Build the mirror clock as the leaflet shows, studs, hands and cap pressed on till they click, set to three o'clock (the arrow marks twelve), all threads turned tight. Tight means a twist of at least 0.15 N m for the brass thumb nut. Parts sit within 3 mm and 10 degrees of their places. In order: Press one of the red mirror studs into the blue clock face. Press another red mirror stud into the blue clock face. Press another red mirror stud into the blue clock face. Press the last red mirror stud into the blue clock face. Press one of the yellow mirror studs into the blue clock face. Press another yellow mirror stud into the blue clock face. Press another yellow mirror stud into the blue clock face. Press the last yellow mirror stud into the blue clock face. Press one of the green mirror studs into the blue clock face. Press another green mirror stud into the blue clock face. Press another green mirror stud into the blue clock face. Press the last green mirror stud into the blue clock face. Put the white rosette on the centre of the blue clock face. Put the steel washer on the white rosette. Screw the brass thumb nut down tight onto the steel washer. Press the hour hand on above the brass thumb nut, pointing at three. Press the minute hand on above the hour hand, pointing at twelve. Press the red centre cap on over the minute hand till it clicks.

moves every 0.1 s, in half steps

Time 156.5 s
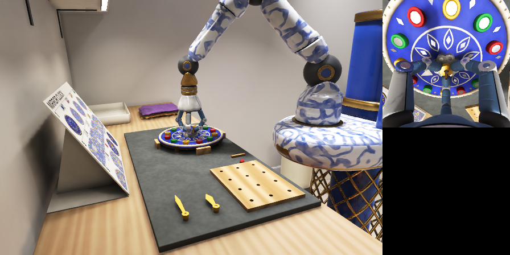C517 R496577481500600500576500435020t500481632i516508632m485509632e553457473

R500498500500610500500t500505498i491496495m508496496
R500498500500614500500t500506497i490496494m509495494
R500498500500612500500t500507496i488495493m510494493
R500498500500612500500t500508495i487494491m511494492e494502463
R502498499500614500500i486494491m512493492
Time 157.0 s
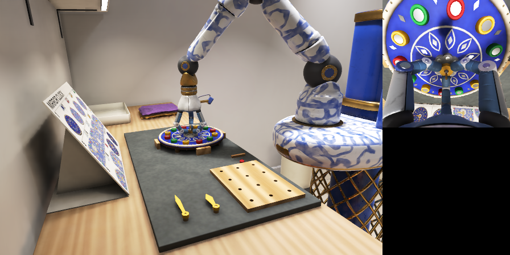C517 R496577481500600500484500401020t500482632i516508632m485508632e552457465

R502498499500614500500
R500498500500612500500
R500498500500612500500
R500498500500614500500
R500498500500612500500e493510461
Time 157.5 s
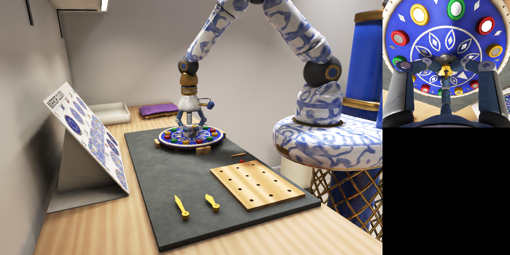C517 R496577481500600500407500464020t500482632i515508632m484508632e550458456

R500498500498612501500
R500498500498612501500
R502500499500614500500
R502500499500614500500
R502500499499612498500e492518460
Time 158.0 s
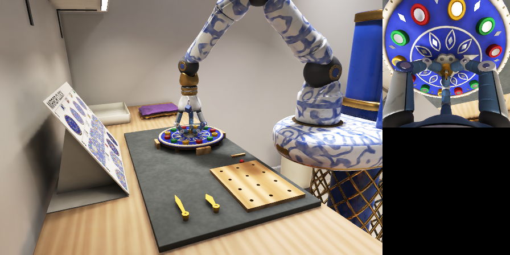C517 R496577481500600500421499562020t500482632i516509632m484508632e549461447

R500500500497612499500
R500500500500612500500
R500500500500614500500
R500500500500614500500e492524460
R502500499500612500500
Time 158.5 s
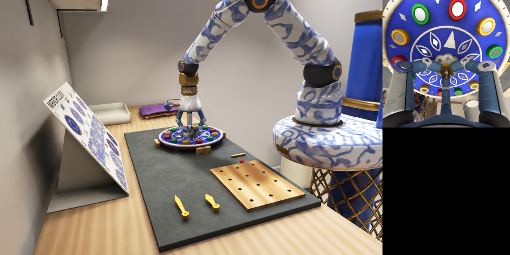C517 R496577481500600500513500599020t500482632i516508632m484508632e547467437

R502500499500612500500
R500500500498612501500
R500500500498614501500e493532464
R500500500500614500500t500506497i489496494m510495494
R502500499500612500500t500502499i496499498m504498498
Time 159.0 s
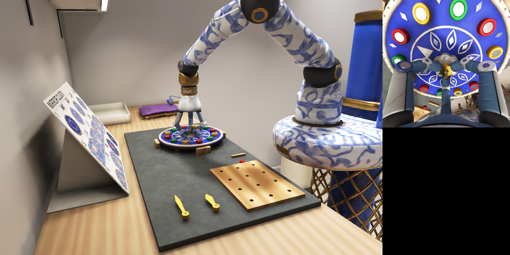C517 R496577481500600500592500539020t500482632i516509632m484508632e544475428

R502500499500604500500t500499500i501500500m499500500
R500500500500568500500t500499500m499501500
Rt500498500i501501500m498501500
R500500500500504500500t500498500i501502500m498501500
Rt500497500i502502500m497501500
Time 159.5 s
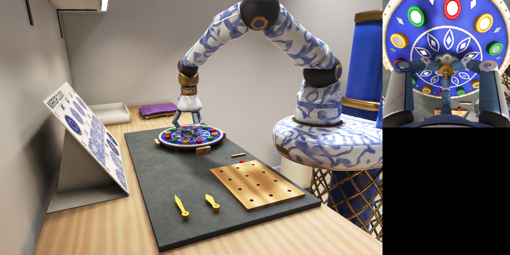C517 R496577481500600500599500489025t500479632i518509633m483509632e544479425

Rm498501500
R500500500500492500500t500500499
R500500500500454500500t500500499i501501500m499501500
R500500500500412500500t500500501e505478518
R501498502500390500500t500500501
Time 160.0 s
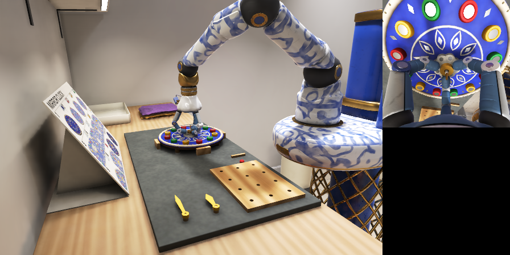C517 R496577480500600500598500522029t500477632i520511633m480511632e544476427

R501498502500388500500
R500498500501388502500m500501500
R500498500501386502500e509474528
R500500500502386499500
R500500500502388499500
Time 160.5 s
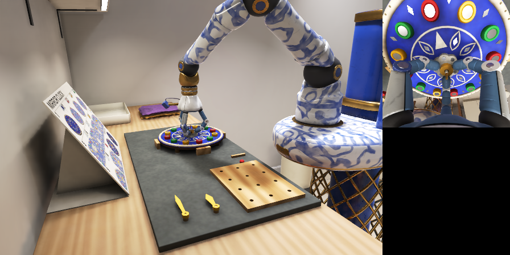C517 R496577480500600500531500595030t500477633i520511633m480512632e546469435

R500498500500388500500
R501498502500386500500
R500500500500386500500
R500500500500388500500
R500498500500388500500
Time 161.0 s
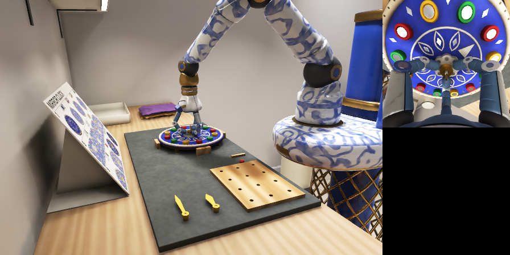C517 R496577480500600500434500575030t500477633i520511633m480512632e548462445

R500498500500388500500e504486531
R500500500500388500500
R500500500502388499500
R501500502502386499500
R500498500500386500500
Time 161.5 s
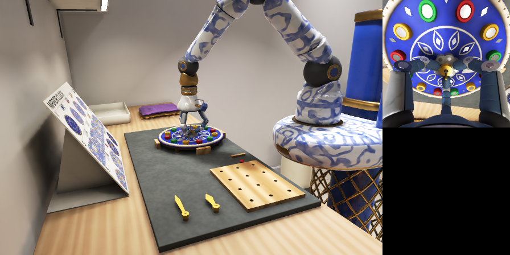C517 R496577481500600500402500481030t500477633i520511633m480512632e550459454

R500500500500388500500
R500498500500388500500
R500500500500388500500
R500500500500388500500e506496527
R500500500500388500500
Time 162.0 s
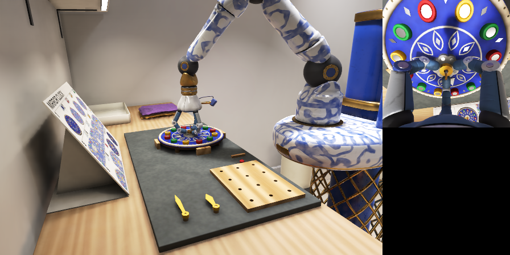C517 R496577481500600500466500406030t500477633i520511633m480512632e551457463

R500498500500386500500
R500498500501386502500
R500500500501388502500t500503500i497498499m502499500
R502500499500388500500t500505500i495497499m504497500
R500500500500396500500
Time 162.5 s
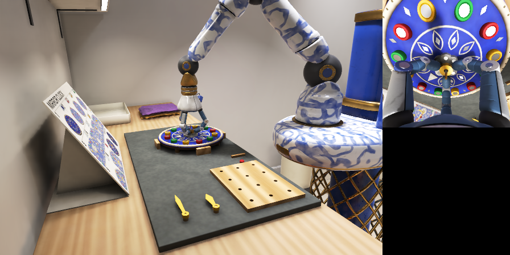C517 R496577480500600500564500423026t500480633i518510633m482511632e553457472

R500500500500434500500t500499500i496498500m504497500
R502500499500474500500t500499500i499500500m501500500
Rt500503498i495497497m506498497
Rt500508495i490494493m510495493
R500500500500510500500t500510493i487492490m513493490
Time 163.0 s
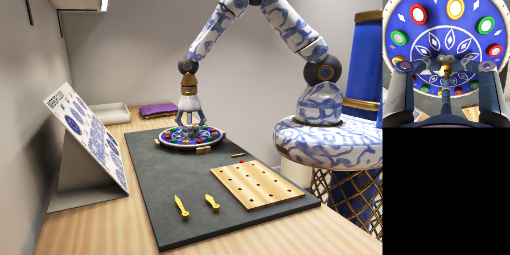C517 R496577480500600500584500446021t500481632i515509632m484509632e553457475

R500500500500548500500t500509494i488493491
R500498500500588500500t500509495m512494492e495498467
R500498500500608500500
R500498500500612500500
R500500500500614500500
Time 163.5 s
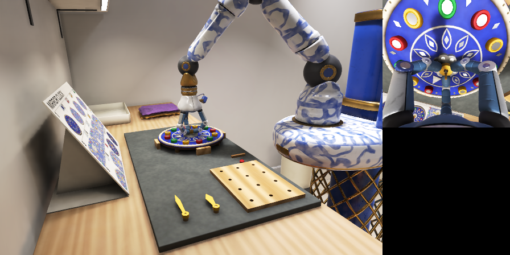C517 R496577480500600500525500403020t500481632i515509632m485509632e552457468

R500500500500614500500
R500498500498612501500
R500498500498612501500
R502500499500612500500
R502500499499614498500e493508461
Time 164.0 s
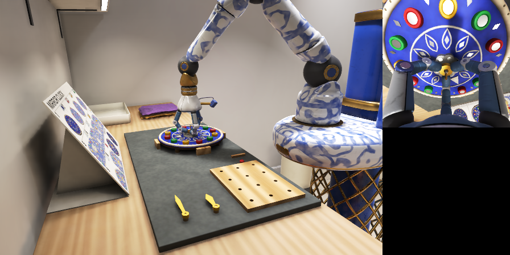C517 R496577481500600500430500429020t500482632i515509632m485509632e551458460

R502500499498614501500
R502500499500612500500
R502500499500612500500
R502500499500614500500
R502500499500612500500e492514460
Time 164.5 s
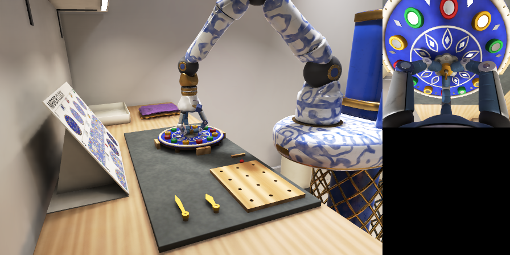C517 R496577481500600500403500525020t500482632i515509632m485509632e549460451

R501500497500612500500
R501500497500612500500
R501500497498614501500
R499500498500614500500
R499500498500612500500e494524458
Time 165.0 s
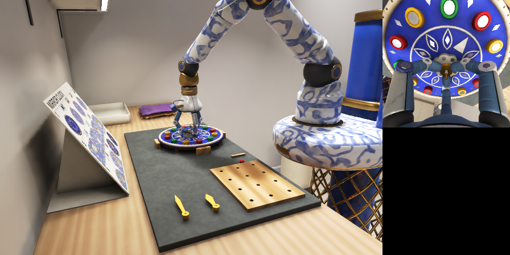C517 R496577481500600500472500596020t500482632i515509632m485509632e547465441

R499500498500612500500
R502500499500612500500
R502500499500612500500
R502500499500614500500i486494491e493530461
R500500500500614500500
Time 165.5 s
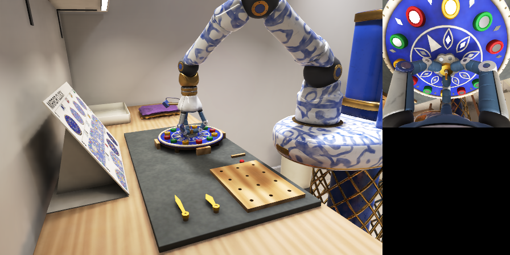C517 R496577480500600500568500573020t500482632i516509632m485509632e545472431

R500500500500612500500t500506496i489495493m508494494
R501500502500612500500t500502499i496498498m503498498
R503500501500606500500t500499500i501500500m500501500e493532471
R500500500500568500500t500499500m499501500
R500500500500526500500t500498500i502501500m499501500
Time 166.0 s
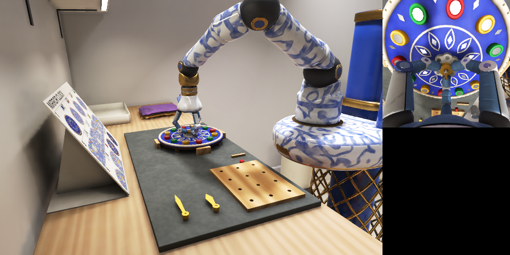C517 R496577480500600500600500491023t500480632i517509632m484510632e544479424

R501500502t500498500i502502500m498501500
Rt500497500i502502500m498501500
R500500500500492500500
R500500500500454500500m498501500
R501500502500414500500
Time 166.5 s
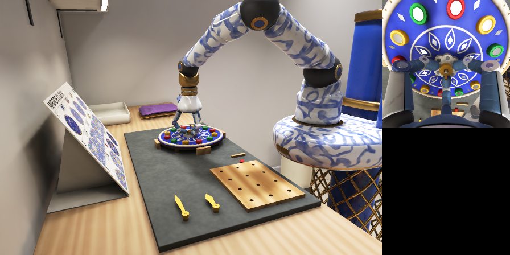C517 R496577480500600500600500503028t500477632i519511632m482511632e544478425

R500498500500392500500
R500498500502388499500e508474526
R500500500502388499500
R500500500500390500500
R500498500500390500500
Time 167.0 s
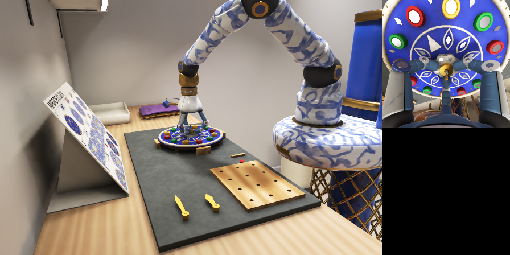C517 R496577480500600500552500586029t500477632i519511632m481512632e546470433

R500498500500390500500e507476532
R500498500500388500500
R500500500500388500500
R501500502500390500500
R500500500500390500500
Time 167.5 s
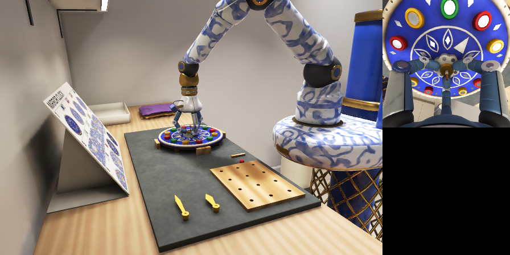C517 R496577480500600500454500589029t500477632i519511632m481512632e548464442

R500498500500388500500
R500498500500388500500e506486530
R500500500500390500500
R500500500500390500500
R500498500500390500500
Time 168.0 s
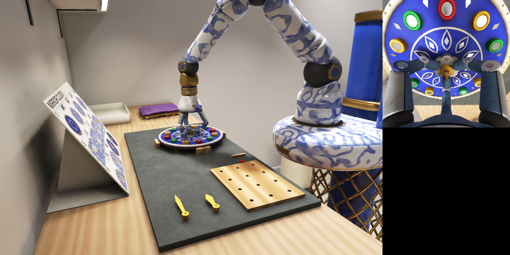C517 R496577480500600499400500507029t500477632i519511632m481512632e549460452

R500498500501390502500
R500500500503388501500
R500500500502388499500
R500500500500390500500
R500500500500390500500
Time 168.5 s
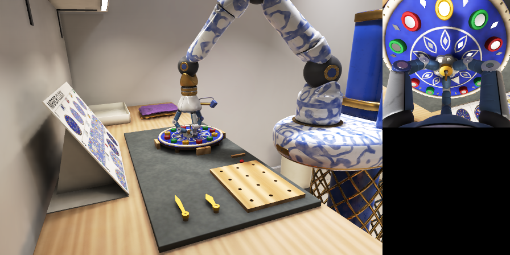C517 R496577480500600500442500419029t500477632i519511632m481512632e551458461

R501498502500390500500e503496527
R500498500500390500500t500504500i498499500m502499500
R500500500500390500500t500506500i496498500m504497500
R500500500500396500500
R500500500500434500500t500504500i496498500m504497500
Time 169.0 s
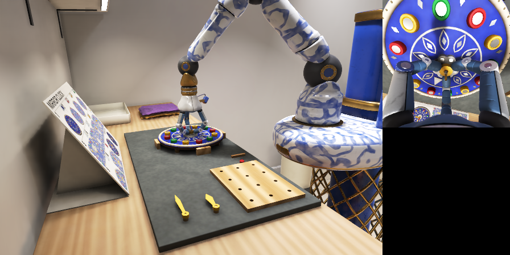C517 R496577481500600500537500407023t500481633i517510633m483510633e552457469

R500500500500476500500t500499500i500499500m501500500
Rt500503498i495497497m505497497
Rt500507495i490494493m510495493
R500500500500508500500t500510493i487493490m514493490
R500498500500546500500t500509494i488493491m513493491
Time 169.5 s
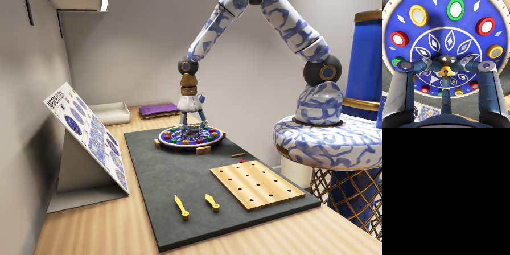C517 R496577481500600500545500411020t500482632i515508632m484509632e552457470

R500498500500588500500i488494492
R500498500500608500500
R500498500500612500500
R500498500500612500500
R500498500500612500500e495506460
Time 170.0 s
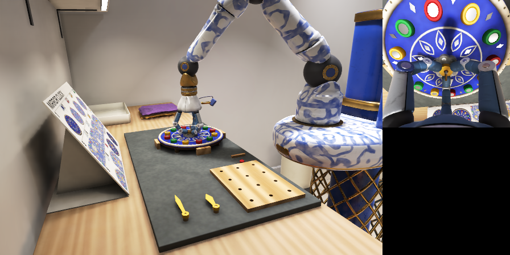C517 R496577481500600500456500410020t500482632i515508632m484509632e551457463

R500498500500612500500
R502498499500612500500
R500498500498612501500
R500498500498612501500
R500498500500612500500
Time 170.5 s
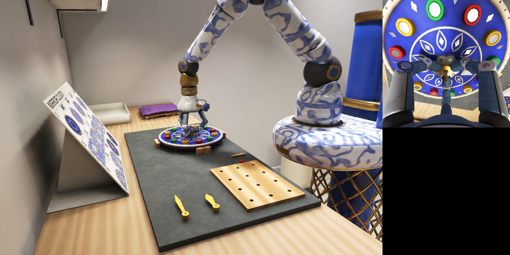C517 R496577481500600500400500491020t500482632i515508632m484509632e550459453

R502498499500612500500e492514460
R502498499500614500500
R500498500500612500500m511491492
R500498500498612501500
R502498499498608501500
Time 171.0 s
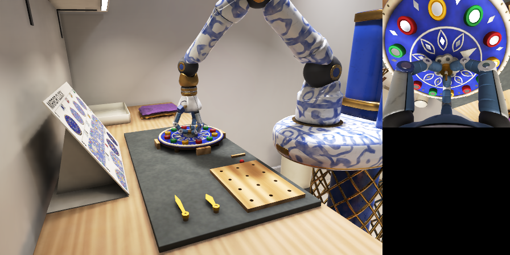C517 R496577481500600500441500581020t500482632i516507632m485510632e548463444

R502498499500590500500e494518466
R502500499500568500500t500508495i486497491m510488491
R502500499500558500500
R502500499500552500500i485498492m507484491
R502500499500540500500
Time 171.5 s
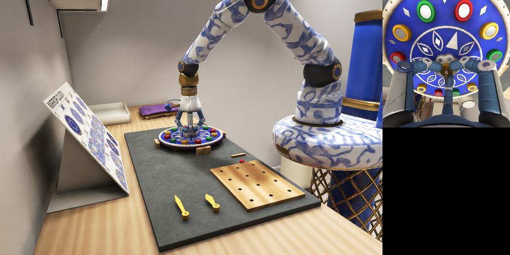C517 R496577481500600500502500600020t500482632i517506632m487514632e546467437

R500500500500490500500i485499492m506482491
hold
hold
hold
Ri487498493m507482490
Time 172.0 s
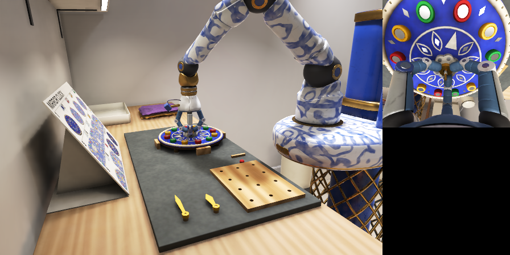C517 R496577481500600500498500600020t500481632i515508631m486512632e546467438

R503500498500502500500t500511493i485497491m509481488
R504500495500512500500t500512492i484496490m511480486
R504500495499520498500t500513492
hold
R504500495499506498500m510478486
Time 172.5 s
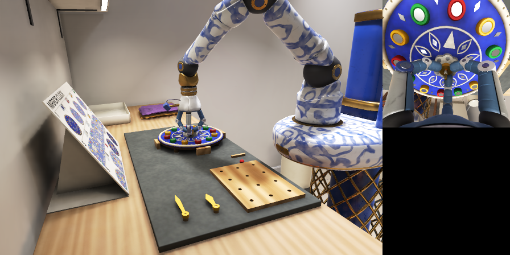C517 R496577481500600500507500600020t500482632i515508632m487513632e546467437

hold
hold
R502500499500500500500t500513491i484498490m509477485
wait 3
R500500500500500500500
hold
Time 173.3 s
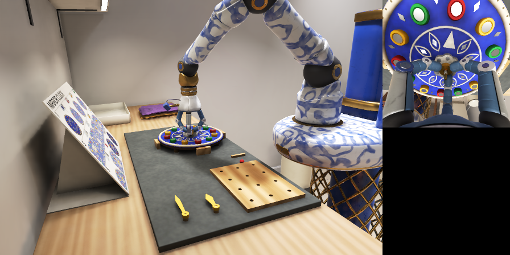C517 R496577481500600500507500600020t500481632i515508631m487513632e546467437

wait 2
Rt500512493i487495492m511481486
R501500497t500505497i493499497m506492495
R504500495500504500500t500499500i500500501m500500501
Ri501500500m499500500
Rt500498500i501501500m497500500
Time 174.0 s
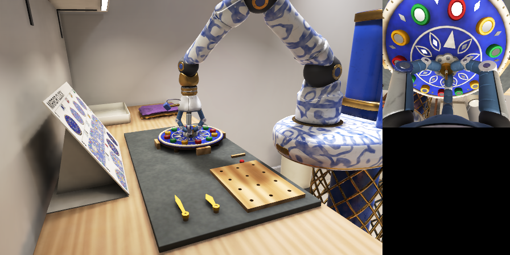C517 R496577481500600500508500600023t500480632i517509632m486514633e547467437

Rt500497500i501501499m497500499
Rt500496500i502502499m496501499
hold
Rm498501500
Ri501501500
hold
Ri500499500
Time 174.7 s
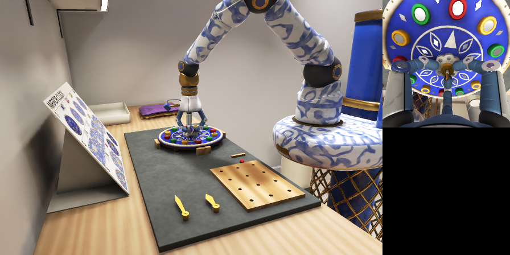C517 R496577480500600500508500600030t500476632i519511631m482515632e547467437

Ri501500500m499499500
R500498500i501500501m498498500
R500496500t500502500i500501501m499496500
R500486500t500502499i498500500m501496499
R500472500t500501500i500500501m499499500
R503458486t500502499i497498499m503498499
